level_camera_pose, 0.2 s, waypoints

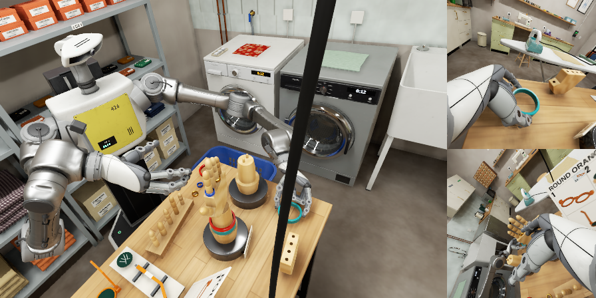R -179 404 461, 64 28 71, 64 32 -70, 104, tips 9 -10 133, 25 112 135, 7 113 135, -11 113 131. L 130 702 505, -35 63 -70, -91 -3 42, 44, tips 12 -10 134, 17 -92 135, 6 -47 74, -11 -43 66. Base. Camera 728, -8 65 76, 99 12 0
R455601365564528571564532430104t500500500i500500500m500500500r500500500 L532675376465563430409497542044t500500500i500500500m500500500r500500500 B500500500

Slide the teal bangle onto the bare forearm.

L532669377465563431410497543029t501475498i502523498m500500497r500499497
